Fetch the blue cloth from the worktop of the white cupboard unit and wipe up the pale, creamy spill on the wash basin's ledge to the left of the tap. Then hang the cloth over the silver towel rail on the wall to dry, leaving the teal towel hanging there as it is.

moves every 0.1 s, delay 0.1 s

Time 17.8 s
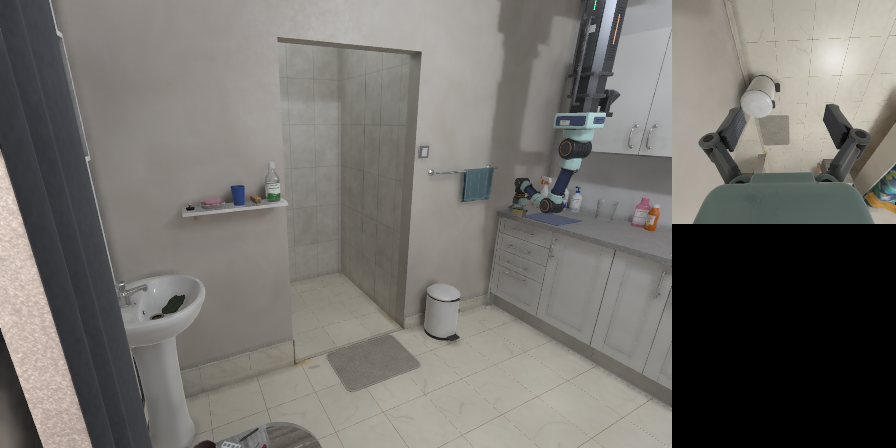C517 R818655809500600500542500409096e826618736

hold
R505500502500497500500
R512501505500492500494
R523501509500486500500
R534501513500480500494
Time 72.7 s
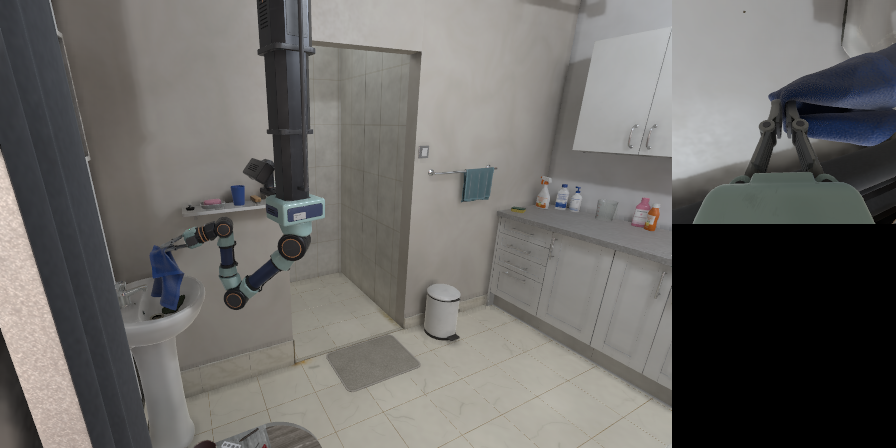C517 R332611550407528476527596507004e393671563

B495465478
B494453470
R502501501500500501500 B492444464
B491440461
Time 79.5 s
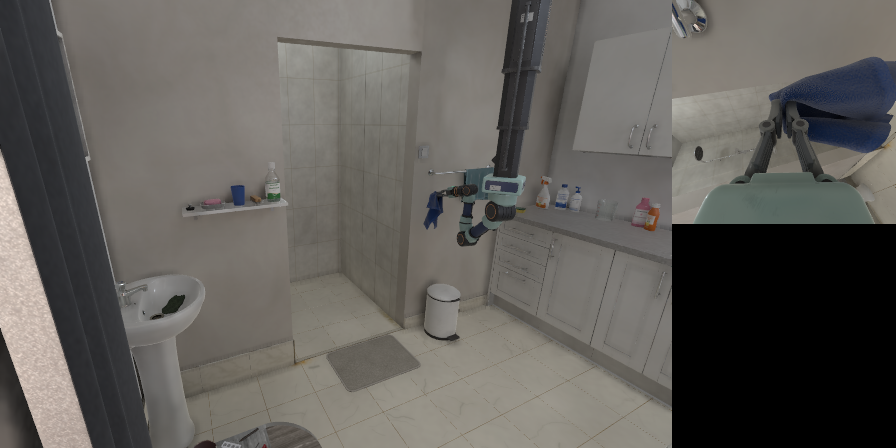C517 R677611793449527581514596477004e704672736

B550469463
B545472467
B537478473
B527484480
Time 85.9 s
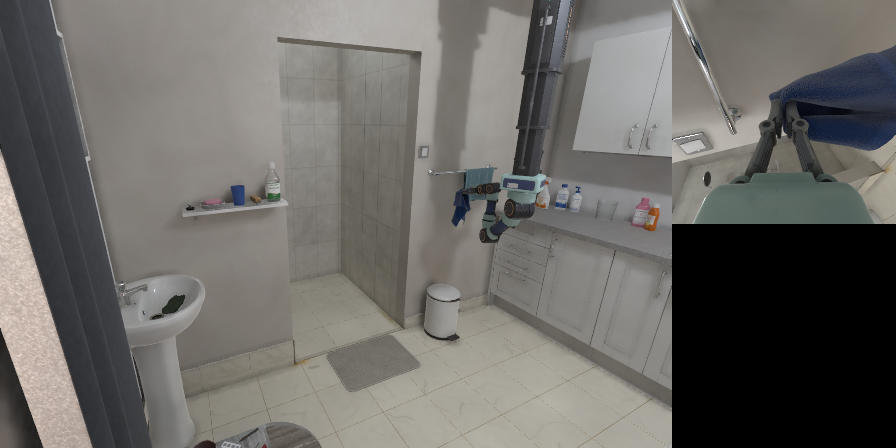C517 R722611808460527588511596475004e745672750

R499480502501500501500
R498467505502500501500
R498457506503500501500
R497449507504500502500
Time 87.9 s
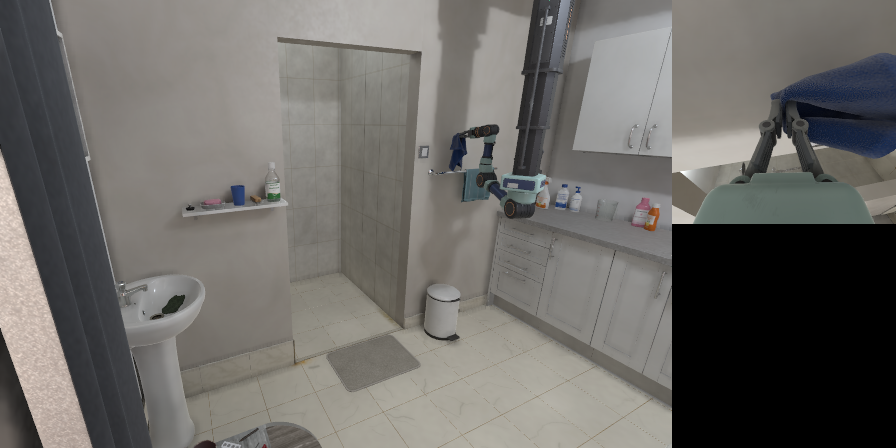C517 R713518829458515590506599486004e738585771

R485476532500500500500
R485490532
R486502531501501501500
R488508527
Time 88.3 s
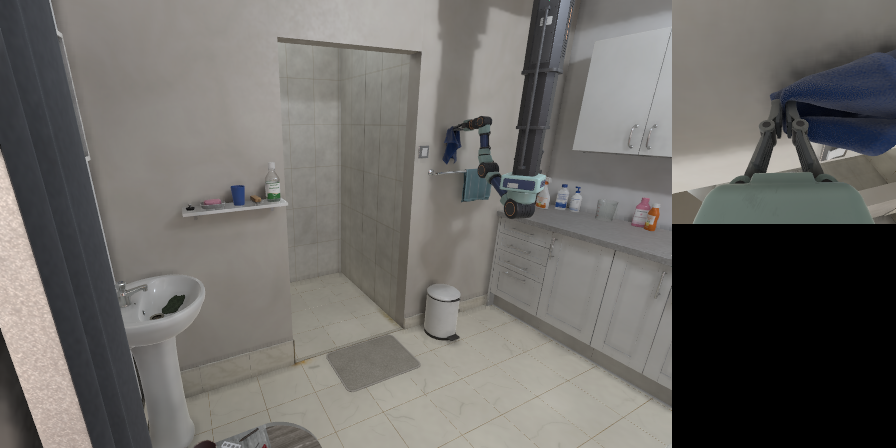C517 R706507843458518589507598484004e735568764

R490508520
R494505511500500500500
R498503505
hold
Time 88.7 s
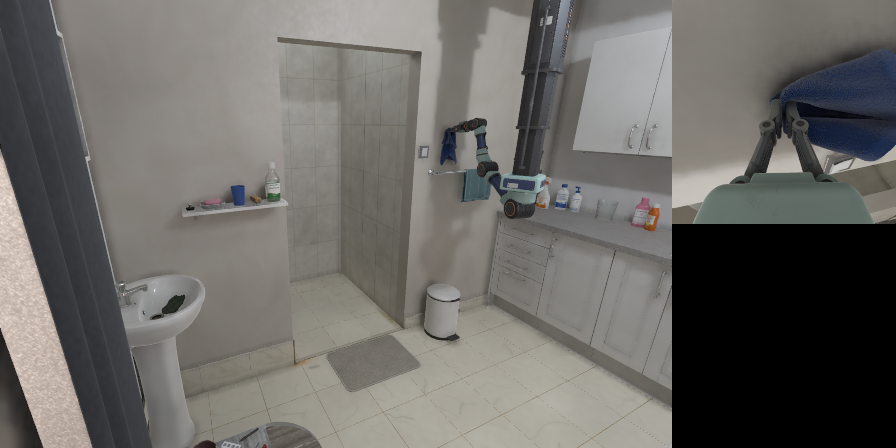C517 R703510850459518589507598484004e734567763

hold
hold
hold
hold
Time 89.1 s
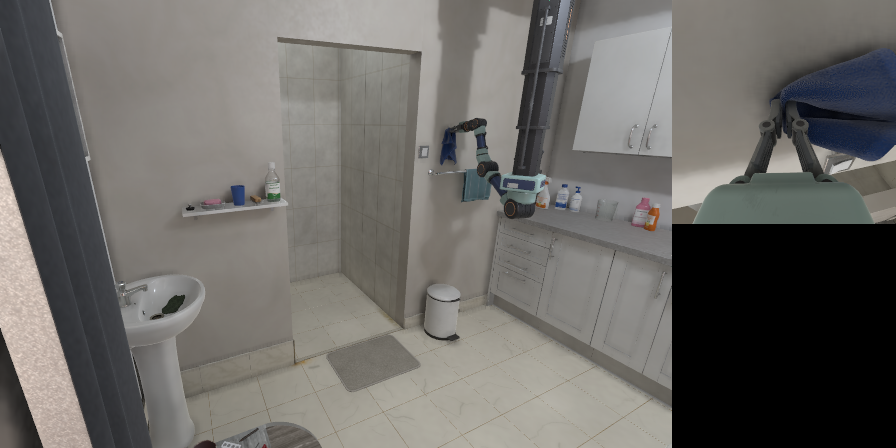C517 R703510850459518589507598484004e734567763

hold
hold
hold
hold
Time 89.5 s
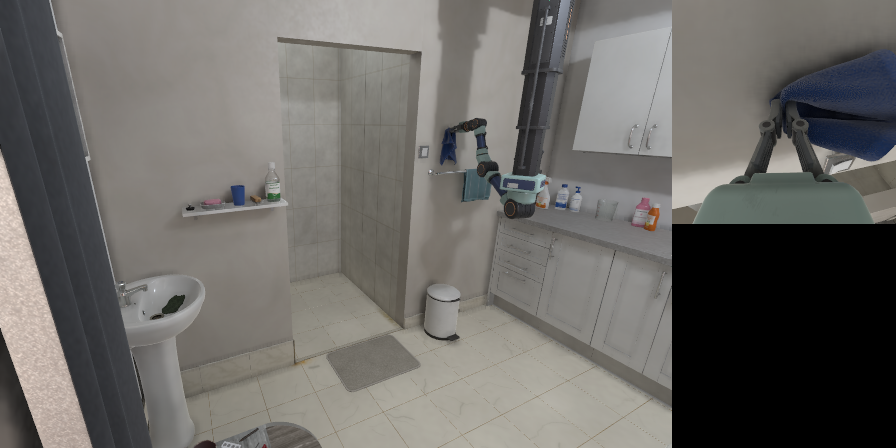C517 R703510850459518589507598484004e734567763

hold
hold
hold
hold
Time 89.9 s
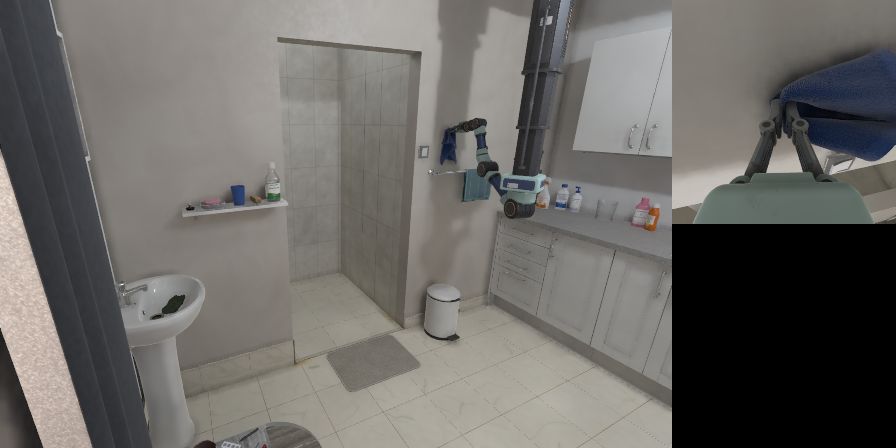C517 R703510850459518589507598484004e734567763

hold
hold
hold
hold
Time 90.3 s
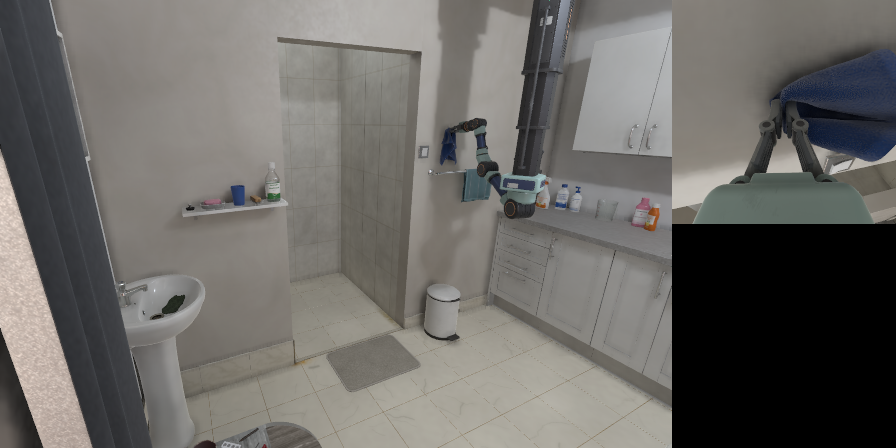C517 R703510850459518589507598484004e734567763

R500501500
R500509500
R500520500
R500533501
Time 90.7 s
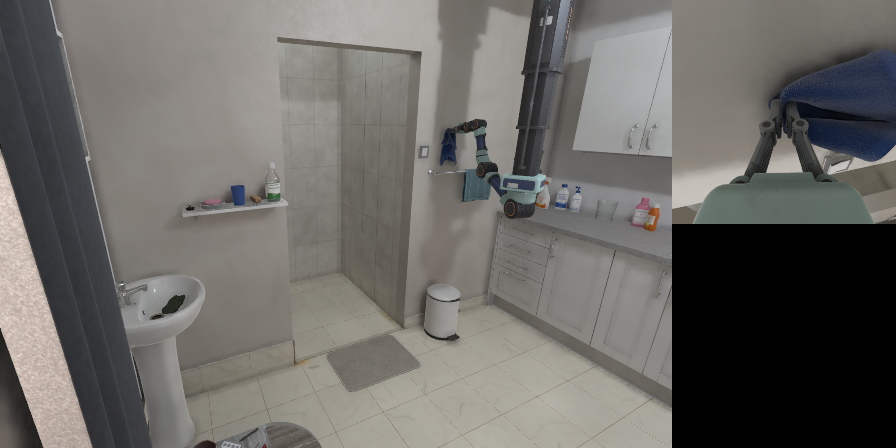C517 R703512850459518589507598484004e734569764

R500543501
R500550501
R499552501500500500500
R499552502
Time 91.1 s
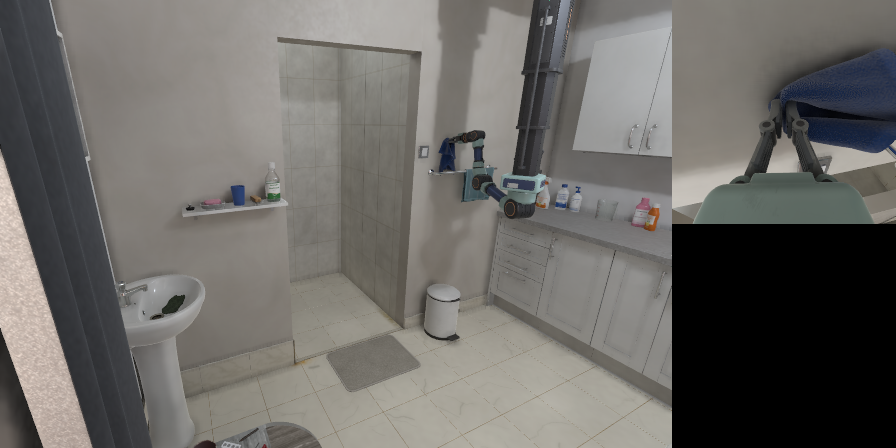C517 R703531850459517590507599484004e732589771

R499552502
R500553501
R500551501
R500549500
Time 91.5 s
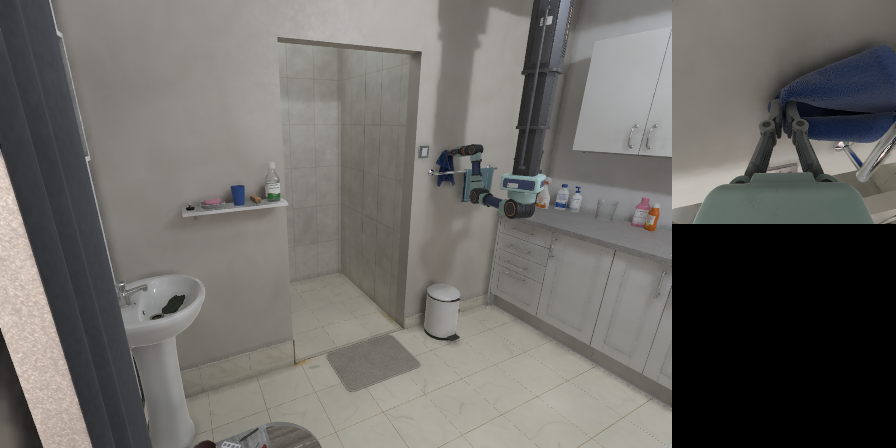C517 R703552851459517590507599485004e732612773

R501545497499500500500
R504532491497500499500
R507519485496500498500
R510510479494500497500
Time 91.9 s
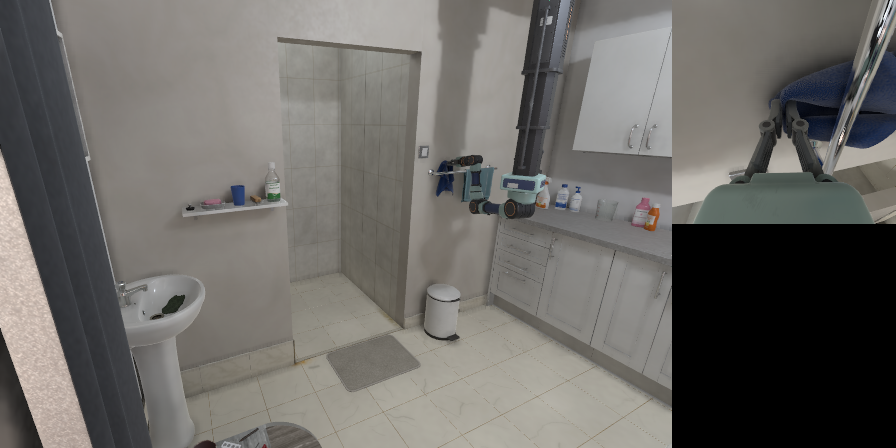C517 R704568848459519589508598483004e732629771

R512505475494500497500
R513504474494500498500
R512506475495500498500
R510510478
